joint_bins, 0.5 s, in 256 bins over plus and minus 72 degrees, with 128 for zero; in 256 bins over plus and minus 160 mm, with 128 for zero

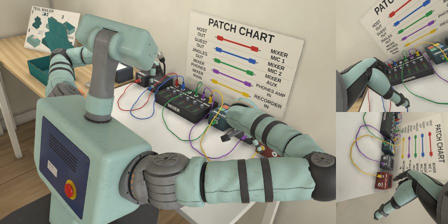R joints 102 82 -78 131 76 -79 53, 547 -216 971, 37 -42 -83, 75 66 -1, 61, tips 13 -10 103, 13 89 104, 6 37 62. L joints 67 86 -35 126 86 -95 113, 558 278 999, 22 -16 -96, -92 -36 -15, 59, tips 12 10 103, 13 -87 105, 5 -36 63. Torso joints 163. Base. Camera -217 -560 1554, 60 60 -53, 72 -69 3

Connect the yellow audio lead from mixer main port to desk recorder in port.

140 132 125 140 148 94 166 192 128 128 128 128 128 128 128 128 128 149 127 111 143 149 87 138 188 128 128 128 128 128 128 128 128 128 128 128 128 128
